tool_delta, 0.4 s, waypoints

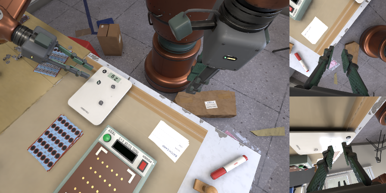R -237 429 310, 70 70 -14, 19 0 98, 28. L 119 304 179, -5 100 3, 21 -2 98, 26. Camera 1247, -2 91 42, 100 2 0

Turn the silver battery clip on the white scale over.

R496485533502469502500 L394490477500499500500
